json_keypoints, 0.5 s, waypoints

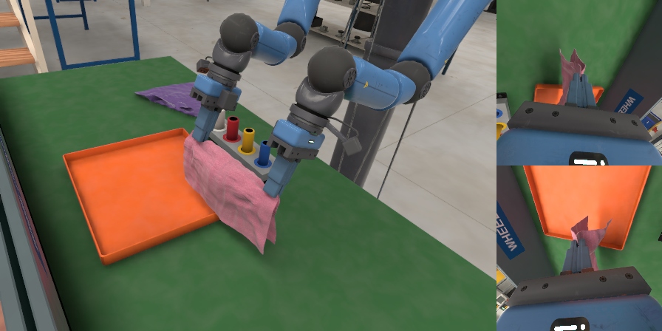R 670 -77 187, 41 -3 -91, -91 6 -41, 2. L 687 144 189, 41 -3 -91, 91 -7 41, 2. Base. Camera 1074 387 569, -63 -50 -60, -68 73 10
{"right": {"points": [621.1, -73.2, 296.8, 680.2, -77.4, 191.9, 660.0, -76.0, 182.8]}, "left": {"points": [636.9, 147.9, 297.8, 696.5, 143.4, 193.2, 676.6, 144.9, 184.1]}, "base": [0.0, 0.0, 0.000]}

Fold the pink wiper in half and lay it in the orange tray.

{"right": {"points": [630.1, -84.2, 295.9, 691.1, -88.4, 192.1, 673.1, -87.2, 183.4]}, "left": {"points": [644.9, 138.4, 296.3, 705.9, 133.7, 192.6, 687.9, 134.9, 183.9]}, "base": [0.1, -0.1, 0.000]}
